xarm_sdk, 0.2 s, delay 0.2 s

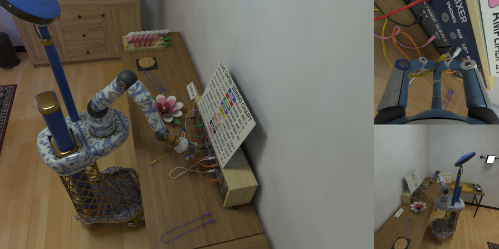R 444 -398 151, 65 -25 -72, 3 -94 35, 1, tips 0 -9 133, 5 3 130, -8 6 134. Base. Camera -140 -1165 1430, 38 56 -74, 86 -52 5
arm.set_servo_cartesian([444.0, -397.7, 150.7, 153.9, -37.1, 18.3])
arm.set_gripper_position(4)
arm.move_thumb(0.0, -9.4, 133.3)
arm.move_index(4.9, 2.8, 130.2)
arm.move_middle(-7.8, 5.9, 133.7)
base.move(0.0, 0.0, 0.0)

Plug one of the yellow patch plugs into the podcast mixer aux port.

arm.set_servo_cartesian([484.3, -410.5, 127.9, 153.9, -37.3, 18.5])
arm.set_gripper_position(0)
arm.move_thumb(0.0, 1.2, 125.7)
arm.move_index(-4.6, -2.7, 123.0)
arm.move_middle(7.2, -4.1, 120.7)
base.move(0.0, -0.1, 0.0)
